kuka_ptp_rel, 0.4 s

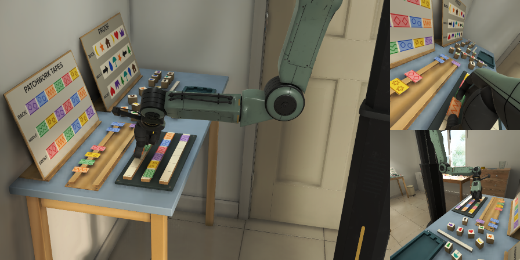R joints -22 4 87 -39 -81 98, 567 61 832, 21 6 -98, 37 -93 2, 21, tips 22 28 129, 23 83 131, 8 52 84, -13 49 75. Torso joints 772. Base. Camera -183 1212 1565, 40 -81 -43, -89 -45 3

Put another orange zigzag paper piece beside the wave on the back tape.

PTP_REL {A1 -0.42, A2 0.76, A3 -1.70, A4 -0.25, A5 -2.34, A6 5.08}
GRIP(19.1)
